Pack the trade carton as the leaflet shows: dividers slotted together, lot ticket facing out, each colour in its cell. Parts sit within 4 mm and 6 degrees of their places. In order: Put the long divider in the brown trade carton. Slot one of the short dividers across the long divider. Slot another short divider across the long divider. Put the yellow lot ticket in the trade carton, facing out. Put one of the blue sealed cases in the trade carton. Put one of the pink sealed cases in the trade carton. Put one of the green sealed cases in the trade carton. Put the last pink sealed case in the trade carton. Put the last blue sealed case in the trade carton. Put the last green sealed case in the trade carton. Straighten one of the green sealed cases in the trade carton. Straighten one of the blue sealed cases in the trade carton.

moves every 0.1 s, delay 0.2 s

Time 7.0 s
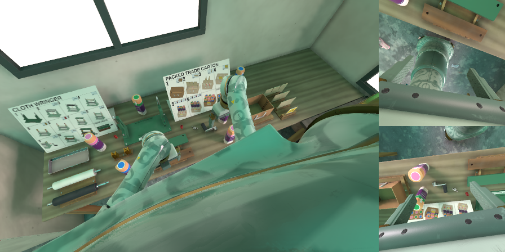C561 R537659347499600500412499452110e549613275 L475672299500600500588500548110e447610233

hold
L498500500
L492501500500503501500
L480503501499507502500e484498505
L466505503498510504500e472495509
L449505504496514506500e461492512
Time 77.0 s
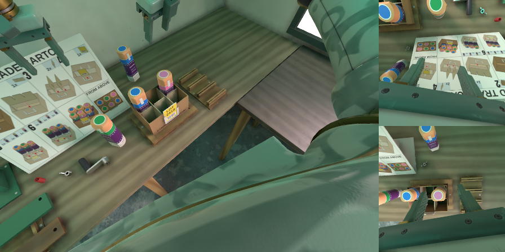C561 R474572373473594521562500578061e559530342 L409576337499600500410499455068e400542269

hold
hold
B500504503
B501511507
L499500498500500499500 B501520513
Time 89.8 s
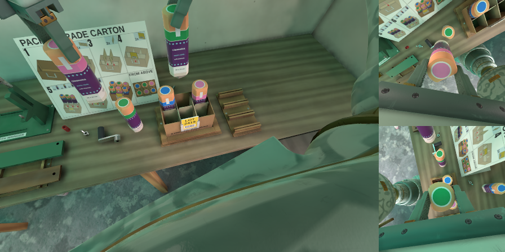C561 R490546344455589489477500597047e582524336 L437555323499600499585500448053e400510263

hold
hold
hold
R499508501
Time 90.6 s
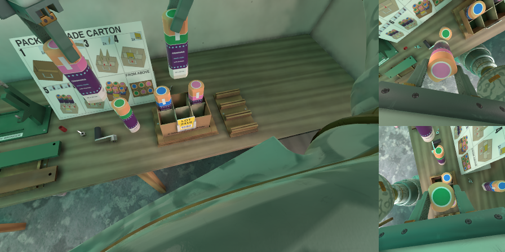C561 R489551345455589489477501597047e581527337 L437555323499600499585500448053e399510263

R497520504
R499510501500500499500
hold
R500499500500500500500
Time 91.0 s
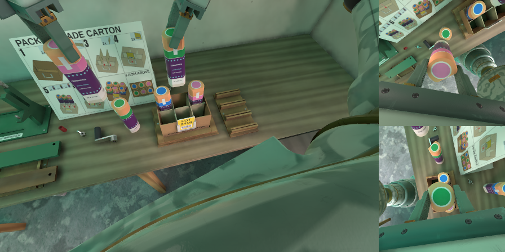C561 R487562348456589488476501597047e580531337 L437555323499600499585500448053e399510263

R500499500
R500500499
R501504497500499500500
R502510496499498500500
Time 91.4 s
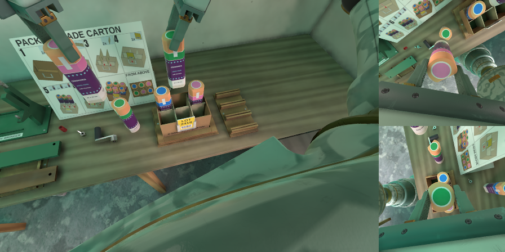C561 R487562348456589488476501597047e580531337 L437555323499600499585500448053e399510263

R501515497
R501519499
R500526499
R500531498
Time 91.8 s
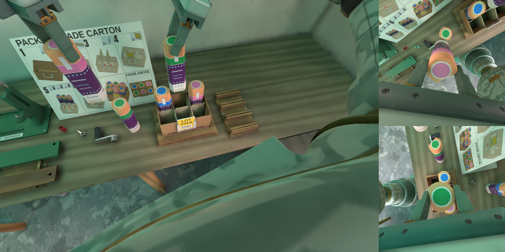C561 R487567347456589487474502597047e581534337 L437555323499600499585500448053e399510263

R501527498
R501519499
R501509499
R500502499
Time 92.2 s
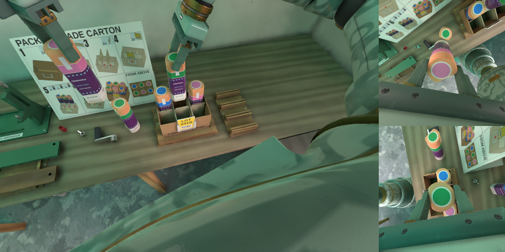C561 R487579347456589487475502597047e582539337 L437555323499600499585500448053e399510263

R500499500
hold
hold
hold
R501502499
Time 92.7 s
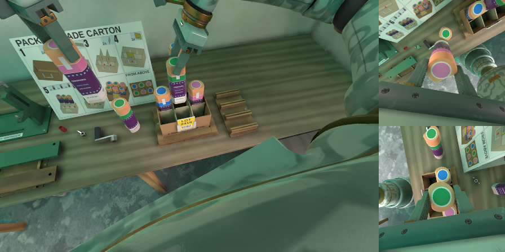C561 R487581347456589487475502597047e582540337 L437555323499600499585500448053e399510263

R502505500
R501510500
R501514499
R500518499
R500521500
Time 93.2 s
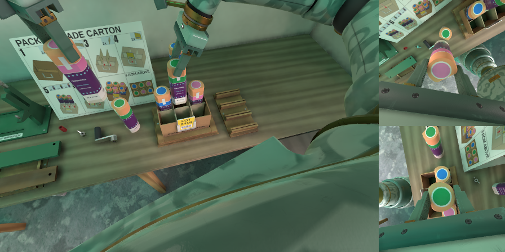C561 R488584348456589487475502597047e582541336 L437555323499600499585500448053e399510263

R500528500
R500533499
R500533499
R501528500
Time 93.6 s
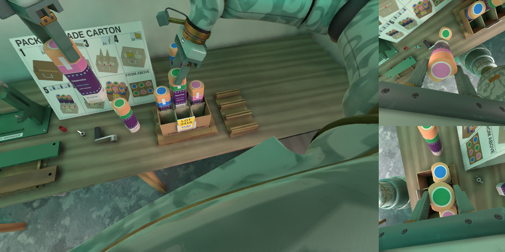C561 R488595348457589487475502597047e582547336 L437555323499600499585500448053e399510263

R501520500
R500513499
R500506499
hold
